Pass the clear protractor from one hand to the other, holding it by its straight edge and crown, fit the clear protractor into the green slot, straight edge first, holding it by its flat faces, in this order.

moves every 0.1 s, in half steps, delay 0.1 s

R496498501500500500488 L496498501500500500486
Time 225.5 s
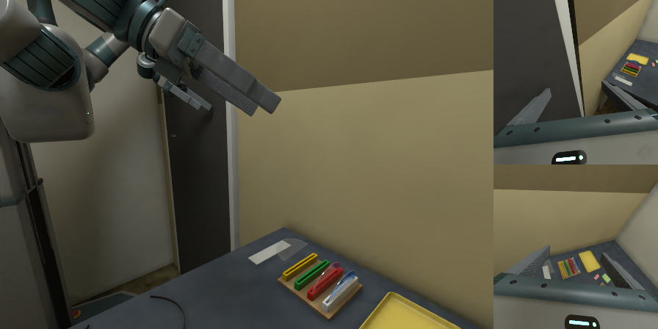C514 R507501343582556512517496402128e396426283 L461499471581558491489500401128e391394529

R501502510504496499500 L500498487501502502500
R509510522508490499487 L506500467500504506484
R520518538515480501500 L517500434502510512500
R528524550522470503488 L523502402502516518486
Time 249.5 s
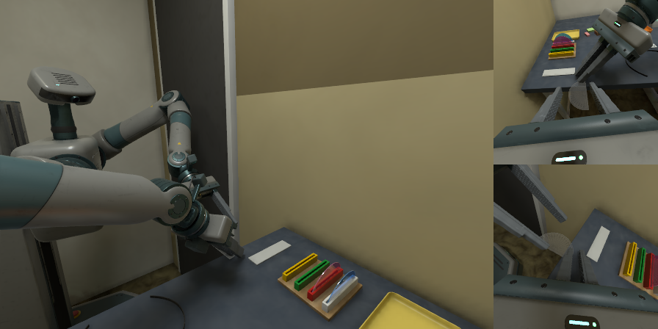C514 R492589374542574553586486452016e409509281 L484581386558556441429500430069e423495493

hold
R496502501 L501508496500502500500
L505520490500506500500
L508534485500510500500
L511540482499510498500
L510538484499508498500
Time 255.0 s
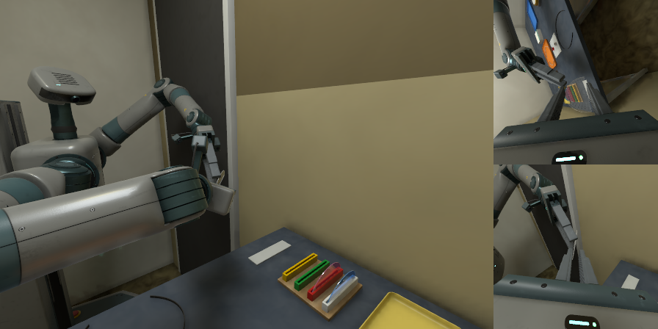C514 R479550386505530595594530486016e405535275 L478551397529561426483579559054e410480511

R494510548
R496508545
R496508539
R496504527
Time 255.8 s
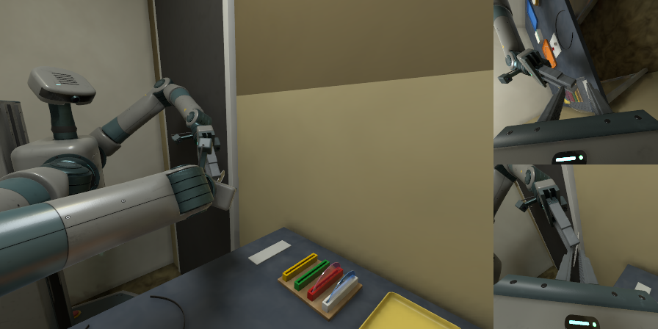C514 R478553395504530595594531486016e411535276 L478552397529561426483579559054e410480511

R498498501500500500484
hold
hold
hold
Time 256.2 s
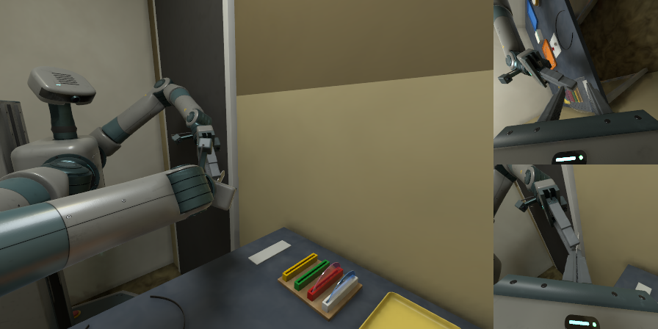C514 R478553395504530595594531486000e411535276 L478552397529561426483579559054e410480511

hold
hold
L498498501500500500531
hold
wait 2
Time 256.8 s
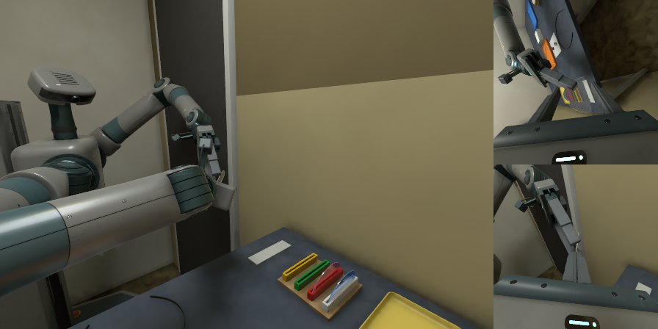C514 R478553395504530595594531486000e411535276 L478552397529561426483579559085e410480511

R504498494497502499500 L491494505
R516502484496504499500 L481486514
R538506467490508501500 L469476527
R559512449482514502500 L454466540
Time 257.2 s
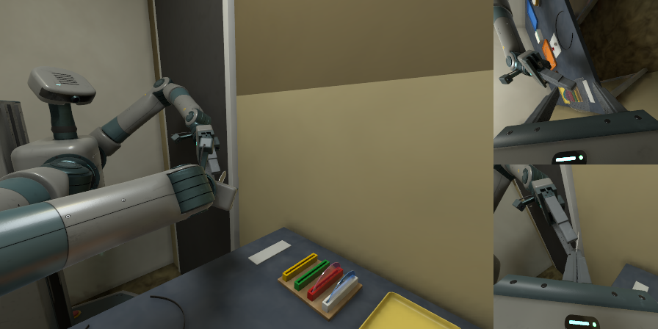C514 R480553393505532595594531484000e411535276 L476550399529561426483579559085e409479513

R582514430472522503500 L443464552
R597516416463530503500 L437464560
R609516406455538504500e516462510 L437468560
R615518400449544504500e525462513 L442476556
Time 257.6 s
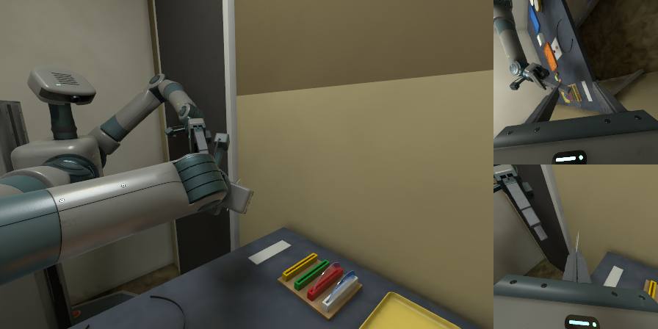C514 R494556382516547587590528467000e412530277 L468545407530561426483579558085e400474521

R616520396444546503500 L452482547
R615522394444548503500 L462490537
R613526393444548503500 L474492525
R611532393444550503500 L484494516
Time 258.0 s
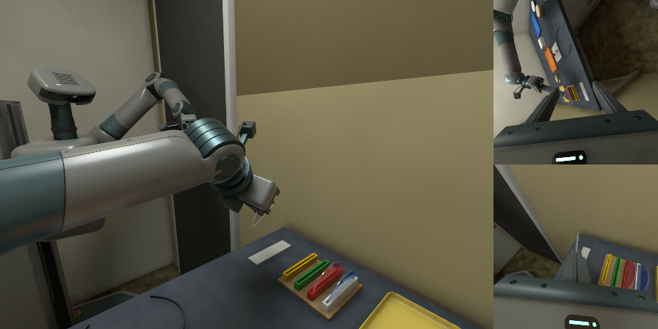C514 R512560366533570564579517441000e418525279 L462543413529561426483579558085e395472528

R602542400449544504500
R590552413459536503500
R569558434471526501500
R546558454
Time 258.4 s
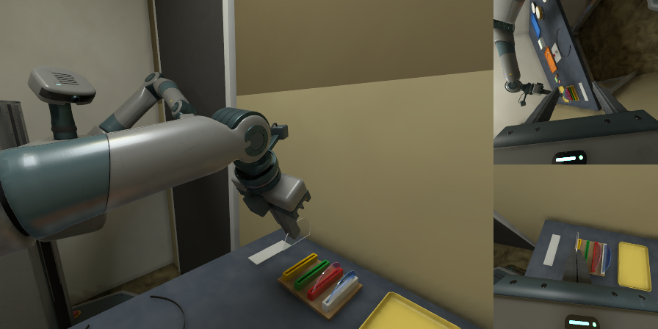C514 R527567352541583538565503424000e427525283 L461543414529561426483579559085e394472529

R526550475
R512538486 L496498501
R504524494
R499512498
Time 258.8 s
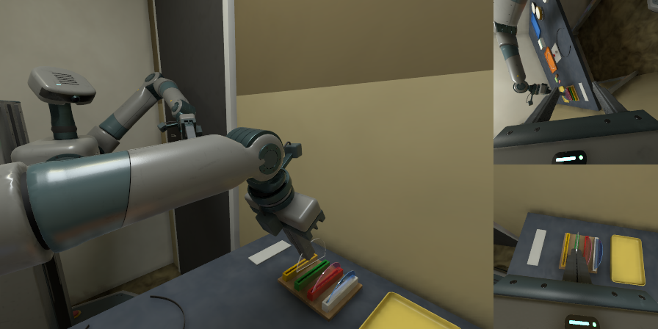C514 R530574348542584534562500422000e428526283 L461543414529561426483579559085e394472529

R498504501
hold
hold
hold
hold
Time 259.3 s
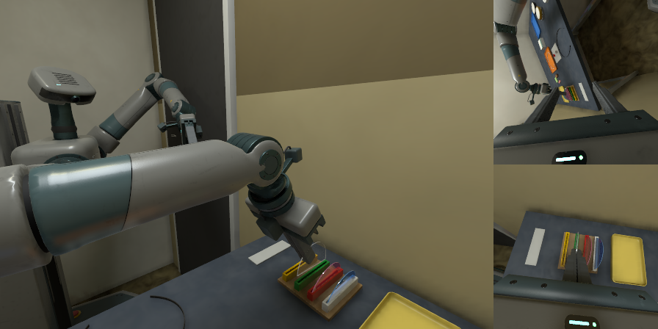C514 R530575348543584534562500422000e428525283 L461543414529561426483579559085e394472529

R498502501
R501506502497500499500
R501510502
R501512502
R499510503
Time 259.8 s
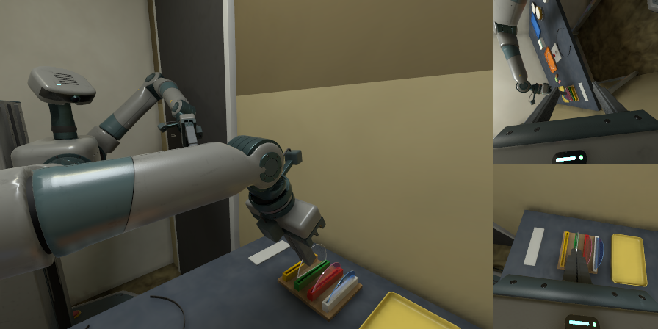C514 R531577348543584533562499422000e428526283 L461543414529561426483579559085e394472529

R501510504501502497500
R501508504503500497500
R499510503504500494500
R498510501506500492500
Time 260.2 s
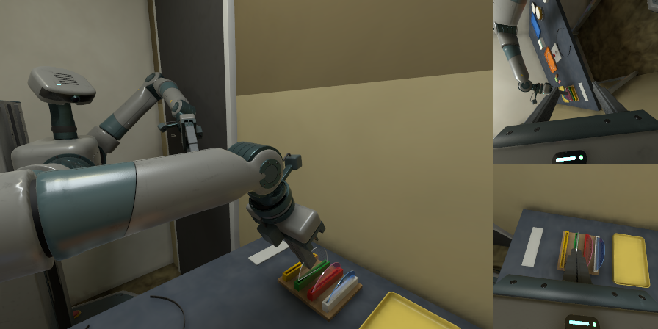C514 R531579349544583534562499421000e428526283 L461543414529561426483579559085e394472529

R496510499506500492500
R496510499506500492500
R495512497504500494500
R495512497
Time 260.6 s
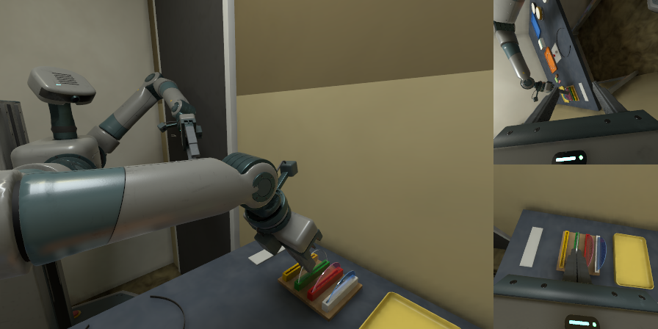C514 R531581348547580536562499421000e425523282 L461543414529561426483579559085e394472529

R496512499503500497500
R496510501
hold
hold
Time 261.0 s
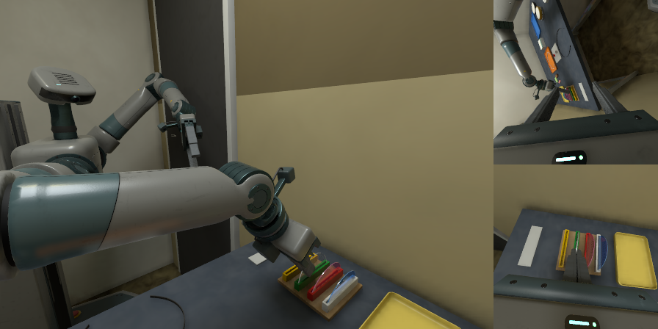C514 R531583348549579538562499421000e423523282 L461543414529561426483579559085e394472529

hold
R498502501498500501515
hold
hold
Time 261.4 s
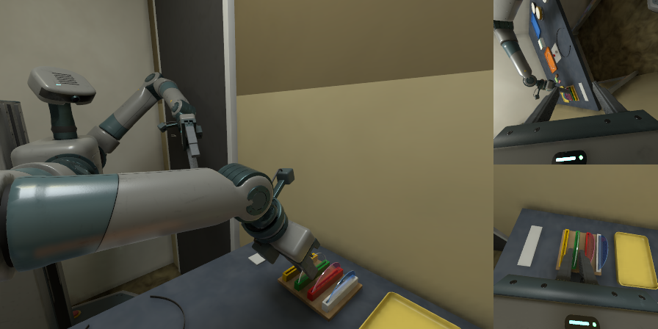C514 R531583348549579537562499421016e424523282 L461543414529561426483579559085e394472529

R495488497
R490474495
R481452487
R473430481
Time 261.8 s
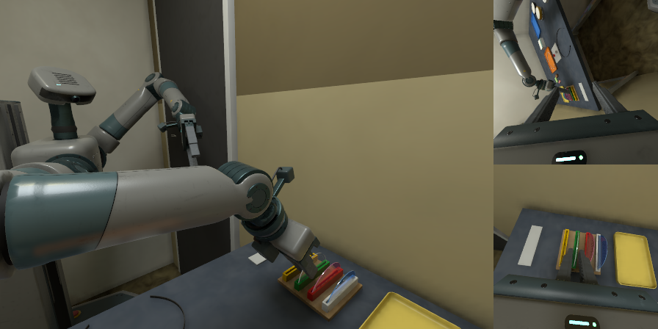C514 R530581348549579537562499421016e422522282 L461543414529561426483579559085e394472529

R465408476
R457394472
R457394472e456476493
R462408474
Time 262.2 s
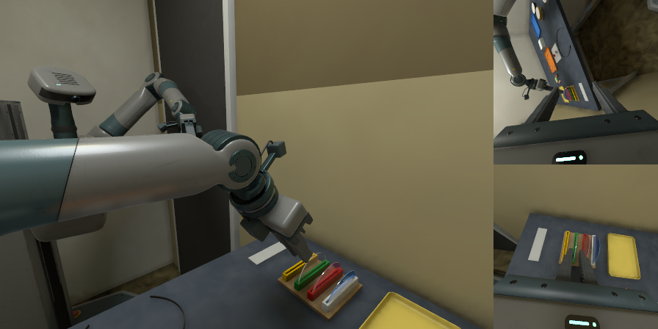C514 R524566343549579537562498421016e415516281 L461543414529561426483579559085e394472529

R474434483
R484462490
hold
hold
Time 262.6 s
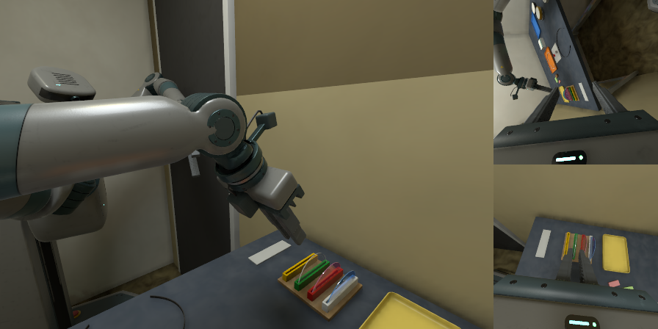C514 R521559341549579537562499421016e412515280 L461543414529561426483579559085e394472529

hold
R496496501
hold
hold
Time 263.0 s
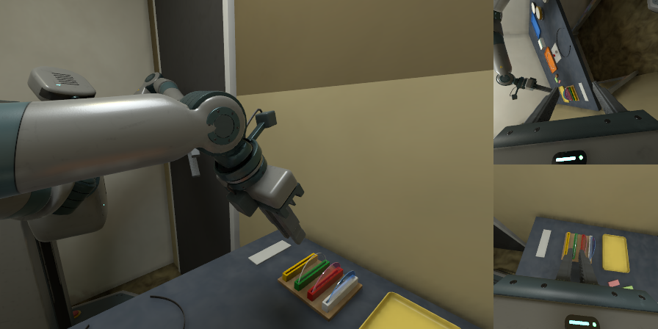C514 R521558341549579537562499421016e412515280 L461543414529561426483579559085e394472529

R497496503
hold
hold
R498496501
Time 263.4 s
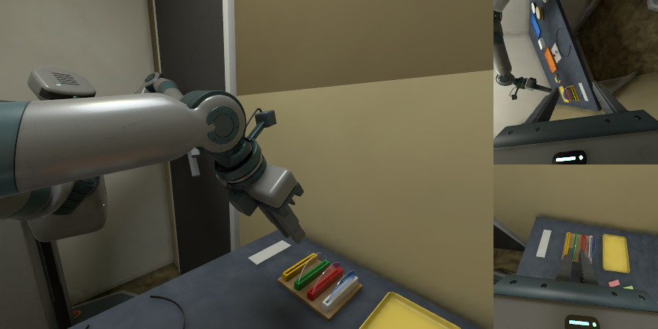C514 R521558341549579537562499421016e412515280 L461543414529561426483579559085e394472529

hold
hold
hold
hold
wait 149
done
